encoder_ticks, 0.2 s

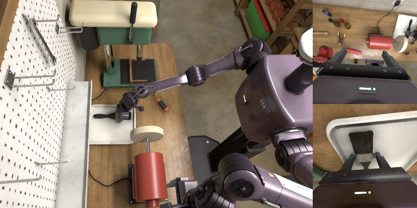R joints 40 6 -20 38 -22 -55 38, 679 -189 903, 31 -1 -95, 5 100 0, 66. L joints 163 43 -147 93 -78 38 124, 513 347 1427, 26 0 -97, 0 -100 0, 110. Torso joints 930. Camera 639 366 2122, -14 -45 -88, -99 9 11
2507,2121,1817,2484,1796,1417,2479,66,3907,2532,379,3109,1158,2481,3456,110,930

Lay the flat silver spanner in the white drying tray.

2508,2120,1818,2482,1795,1417,2479,66,3907,2532,379,3109,1158,2481,3456,110,930
